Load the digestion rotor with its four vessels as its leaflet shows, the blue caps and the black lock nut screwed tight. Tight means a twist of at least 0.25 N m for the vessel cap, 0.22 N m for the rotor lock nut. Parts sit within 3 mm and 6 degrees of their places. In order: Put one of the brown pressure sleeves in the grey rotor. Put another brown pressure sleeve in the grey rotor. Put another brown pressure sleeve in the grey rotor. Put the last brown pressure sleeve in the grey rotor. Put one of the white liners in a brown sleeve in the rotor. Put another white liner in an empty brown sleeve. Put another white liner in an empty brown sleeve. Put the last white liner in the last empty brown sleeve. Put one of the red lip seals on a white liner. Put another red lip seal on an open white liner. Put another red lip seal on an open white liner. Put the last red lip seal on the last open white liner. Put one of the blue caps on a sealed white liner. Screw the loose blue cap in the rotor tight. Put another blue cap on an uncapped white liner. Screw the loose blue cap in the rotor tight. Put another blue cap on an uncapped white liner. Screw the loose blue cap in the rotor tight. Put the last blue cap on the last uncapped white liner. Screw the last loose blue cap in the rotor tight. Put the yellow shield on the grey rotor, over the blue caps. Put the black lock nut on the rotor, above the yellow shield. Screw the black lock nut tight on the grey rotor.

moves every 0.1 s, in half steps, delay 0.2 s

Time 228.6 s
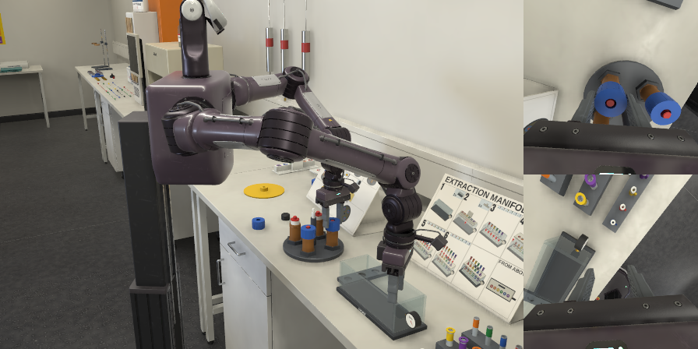C519 R573661511500600500455500411053e508559491 L555676644500600500407500463047e525566698

L496502502500606500500e503508496
L496502502500586500500
L496500502500562500500
L498500501500534500500
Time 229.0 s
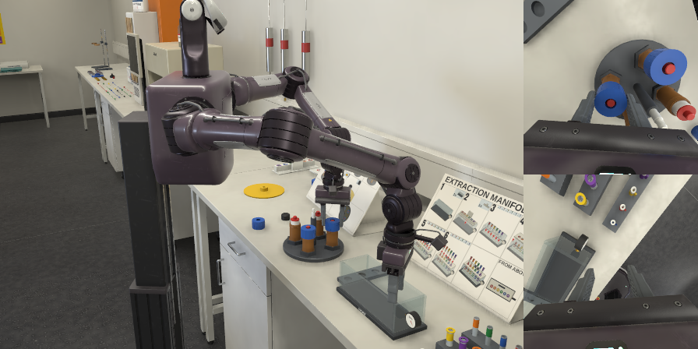C519 R573661511500600500455500411053e508559491 L554677644500600500409500541047e524566699

hold
L496500502500502500500
hold
hold
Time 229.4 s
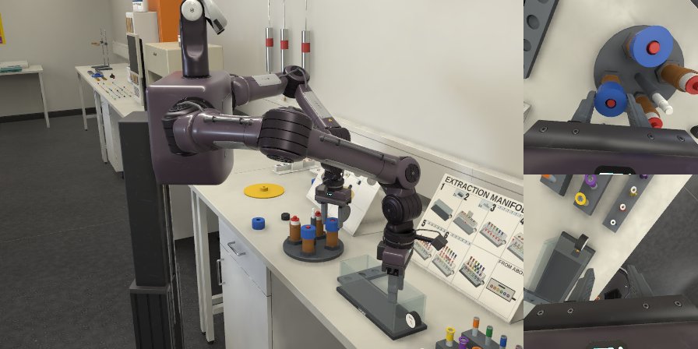C519 R573661511500600500455500411053e508559491 L554677644500600500420500559047e525565698

L498500501500500500515
L498500501500500500510
hold
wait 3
L497500499500496500500
